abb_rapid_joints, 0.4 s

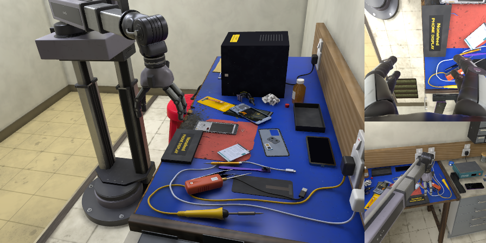R joints -53 93 131 0 -90 -37, 477 559 925, 0 0 -100, 0 100 0, 116, tips 18 -66 147, 18 66 146, -18 66 146, -18 -66 146. Torso joints 841. Camera 1207 865 1343, -82 -27 -50, -27 96 -8
MoveAbsJ [-52.8,93.0,130.8,-0.3,-90.0,-37.2], vmax, fine, tool0;
g_MoveTo 116.4;
Set_thumb [18.4,-66.3,146.7];
Set_index [18.4,66.2,146.4];
Set_middle [-18.4,66.1,146.4];
Set_ring [-18.4,-66.2,146.4];
Set_torso [840.6];

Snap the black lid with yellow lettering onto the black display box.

MoveAbsJ [-57.5,97.3,134.5,0.2,-90.0,-33.0], vmax, fine, tool0;
g_MoveTo 117.0;
Set_thumb [18.4,-66.7,146.0];
Set_index [18.4,66.5,146.3];
Set_middle [-18.4,66.5,146.3];
Set_ring [-18.4,-66.6,146.3];
